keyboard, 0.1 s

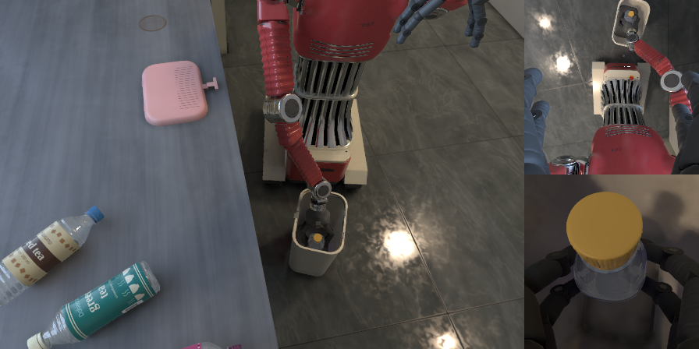R 255 1309 578, 4 85 -53, -99 10 7, 55, tips 19 -35 146, 18 36 146, -18 33 146, -18 -36 146. L 367 434 646, 0 100 0, -100 0 3, 126, tips 18 74 147, 18 -74 147, -18 -74 147, -18 74 147. Camera 1479, 3 83 56, 100 -3 0

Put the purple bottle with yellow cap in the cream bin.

R> f5 w3 k1 j1 x15
